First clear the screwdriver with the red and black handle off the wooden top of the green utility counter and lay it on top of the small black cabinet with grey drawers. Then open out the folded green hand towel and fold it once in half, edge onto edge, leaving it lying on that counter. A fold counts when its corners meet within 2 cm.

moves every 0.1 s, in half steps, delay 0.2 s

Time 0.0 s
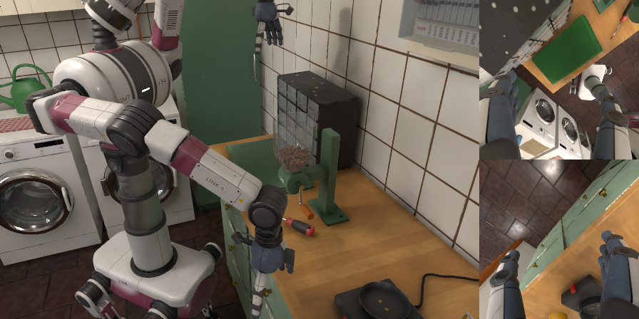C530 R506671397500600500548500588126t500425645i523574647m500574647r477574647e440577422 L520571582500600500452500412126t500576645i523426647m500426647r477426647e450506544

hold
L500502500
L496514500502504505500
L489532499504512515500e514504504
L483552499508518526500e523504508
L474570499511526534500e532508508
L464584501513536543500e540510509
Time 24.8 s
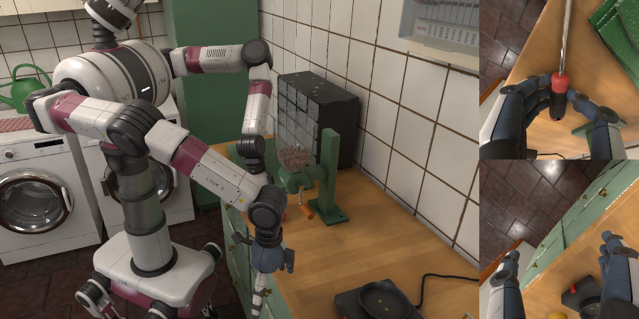C530 R506671397500600500548500588126t500425645i523574647m500574647r477574647e440577422 L512686492520597489563496578022t500520643i523481646m500480646r477479646e510575556

L487464534t500483493i500512496m500512496r500512496
L487450543t500482493
L489440548500502500500t500479491i500512496m500513496r500513496e503454561
L496432551500506500500t500476489i500514495m500515495r500515495
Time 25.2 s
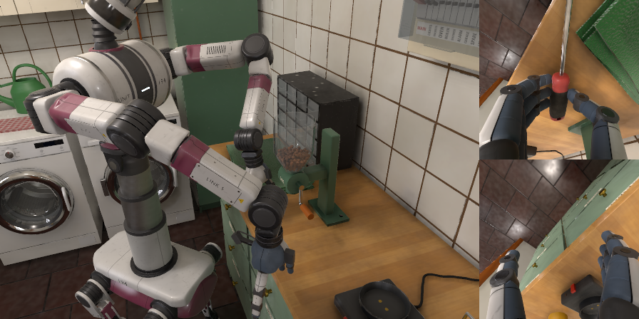C530 R506671397500600500548500588126t500425645i523574647m500574647r477574647e440577422 L509679498520597488563496578022t500521643i523481646m500481646r477480646e510569562

L504424554502508501500t500473487i500516494m500516494r500517494
L514416555502510501500
L521412556502512501500e482442588
L524410557502514501500e476450597
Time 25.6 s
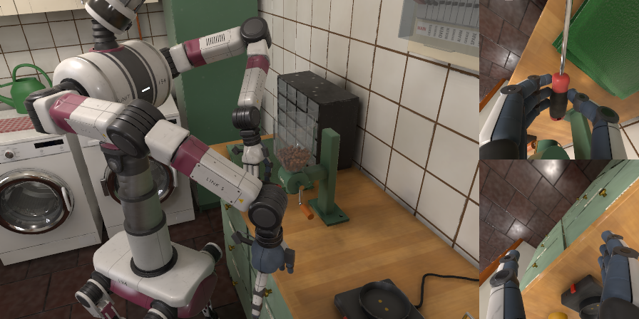C530 R506671397500600500548500588126t500425645i523574647m500574647r477574647e440577422 L510664509519597487567496574022t500521643i523482646m500481646r477480646e509557577

L524408559502514501500e469456596
L522408558500514500500e463462600
L523408556500514500500e460472596
L524408557502514501500e458482591
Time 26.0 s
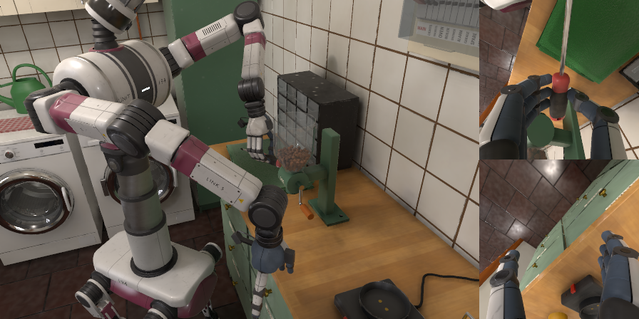C530 R506671397500600500548500588126t500425645i523574647m500574647r477574647e440577422 L514645521518597485574496567022t500521643i523482646m500481646r477480646e503548598

L526408558502514501500e457492584
L528410559502514501500e457500579
L532414561502516501500e460508572
L539418564502516501500e464516565
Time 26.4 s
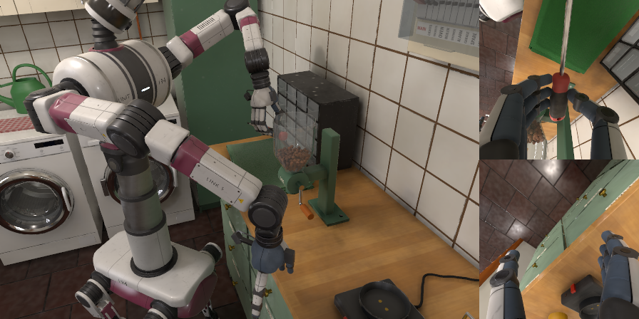C530 R506671397500600500548500588126t500425645i523574647m500574647r477574647e440577422 L519628532516597484580497560022t500521643i523482646m500481646r477480646e496546613

L548426568502516501500
L555434571502514501500
L561444574500514500500
L569456575501516498500
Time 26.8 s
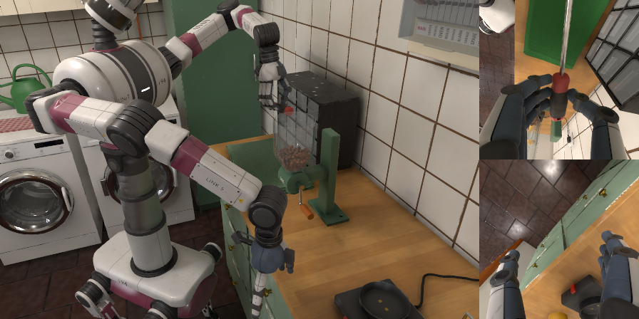C530 R506671397500600500548500588126t500425645i523574647m500574647r477574647e440577422 L529610547514597482587497549022t500521643i523482646m500481646r477480646e487550630

L574466578503516499500
L580474576503514499500
L582480575500514500500
L581486577500514500500e511510494
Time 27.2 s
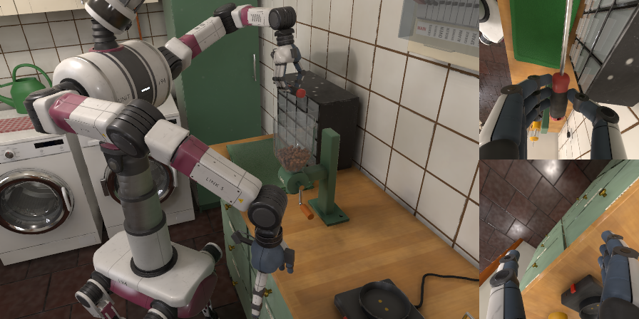C530 R506671397500600500548500588126t500425645i523574647m500574647r477574647e440577422 L544602563512597480592497539022t500521643i523482646m500481646r477480646e485554634

L580490574503512499500
L578498569503512499500i500515495
L570508558501510498500
L557522544501506498500
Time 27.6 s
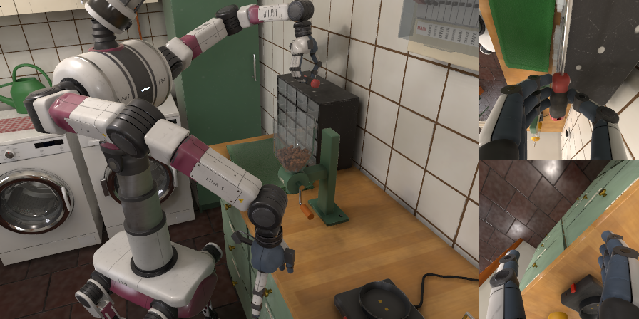C530 R506671397500600500548500588126t500425645i523574647m500574647r477574647e440577422 L560601578509597479596498530022t500521643i523482646m500481646r477480646e488554631

L544532529
L534536518
L522532510
L511516505501500498500
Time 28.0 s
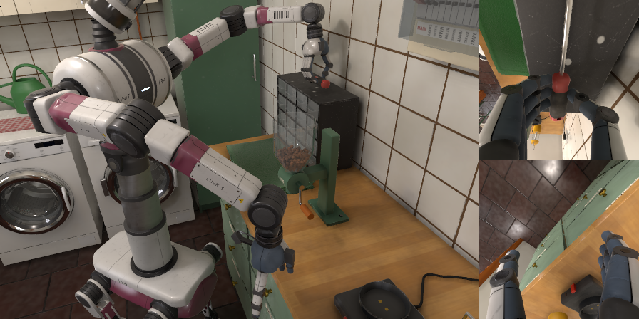C530 R506671397500600500548500588126t500425645i523574647m500574647r477574647e440577422 L570607585508597479596497527022t500521643i523482646m500481646r477480646e491555627

L504504502
hold
hold
L500500500
L500504500
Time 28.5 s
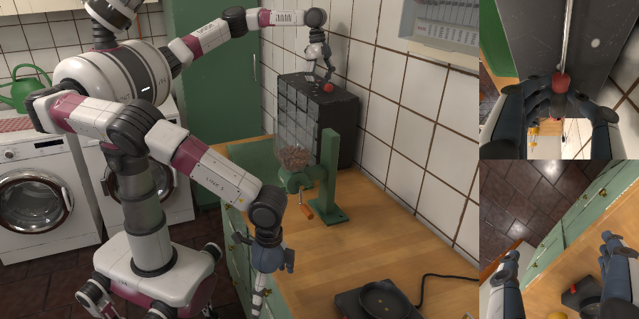C530 R506671397500600500548500588126t500425645i523574647m500574647r477574647e440577422 L571609586509597479596497527022t500521643i523482646m500481646r477480646e492556627

L500508500
L500510500
L500510500
L498508499
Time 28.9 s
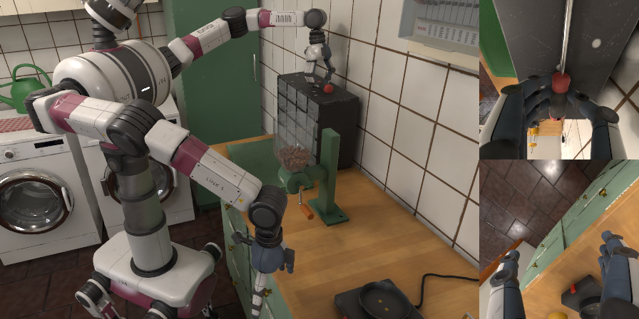C530 R506671397500600500548500588126t500425645i523574647m500574647r477574647e440577422 L571610586509597479596496527022t500521643i523482646m500481646r477480646e492556627

L498508499
L500500500
hold
hold
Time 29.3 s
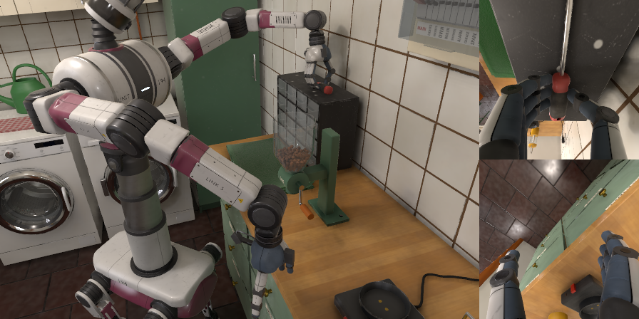C530 R506671397500600500548500588126t500425645i523574647m500574647r477574647e440577422 L571611586510597479596496527022t500521643i523482646m500481646r477480646e492557627

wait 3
L500498500t500483493i500509497m500509497r500510497
Lt500497499i500502500m500502500r500502500
L500496500t500501500i500499500m500499500r500499500
hold
L500496500t500501500i500498500m500498500r500498500
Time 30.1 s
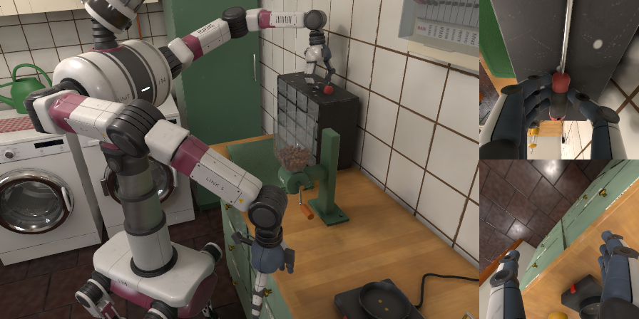C530 R506671397500600500548500588126t500425645i523574647m500574647r477574647e440577422 L571611586509597479596497527024t500523644i523481647m500480647r477479647e492556627

L500496500t500502500i500497500m500497500r500497500
Lt500509500i500491500m500491500r500492500
Lt500508501i500491500
Lt500506501
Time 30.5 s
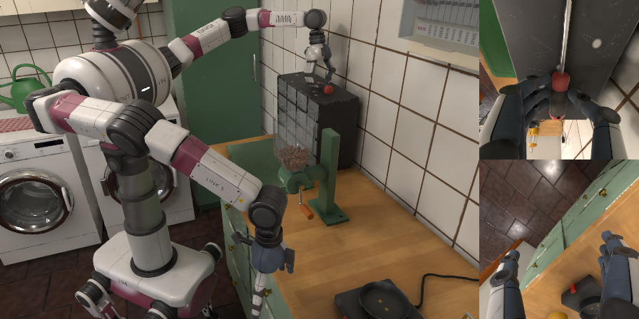C530 R506671397500600500548500588126t500425645i523574647m500574647r477574647e440577422 L571610586509597479596496527028t500524644i523478647m500478647r477477647e492556627

Lm500497500
L498496499t500504500i500496500m500496500r500496500
L494478499t500507500i500494500m500493500r500493500
L488458497500502500500i500494500r500494500
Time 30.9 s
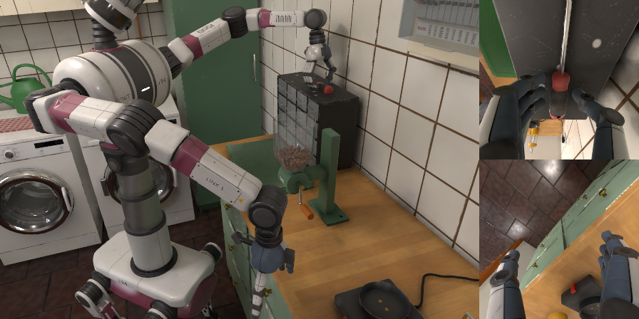C530 R506671397500600500548500588126t500425645i523574647m500574647r477574647e440577422 L571610585509597479596497527043t500531645i523470647m500470647r477470647e492556627

L473446483504510500500
L453448468506520501500
L443470456508530502500
L439496450511534501500
